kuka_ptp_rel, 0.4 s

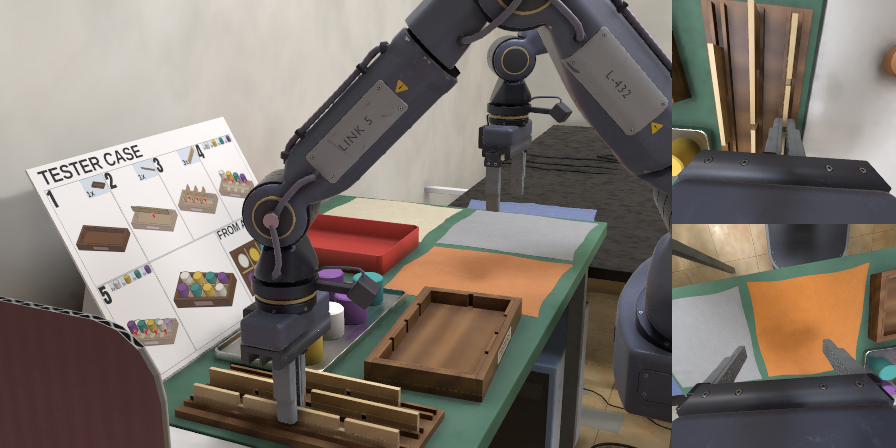R joints -10 24 1 111 -26 52 28, 412 -169 129, 0 0 -100, 0 100 0, 110. L joints 24 34 -10 92 -17 44 -17, 436 449 34, 0 0 -100, -7 100 0, 5. Torso joints 494. Base. Camera -7 1102 472, 48 -83 -28, -87 -50 -2

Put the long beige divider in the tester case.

L: PTP_REL {A1 -0.63, A2 -1.94, A3 0.08, A4 -0.19, A5 0.07, A6 2.23, A7 -0.05}
L: GRIP(0.0)
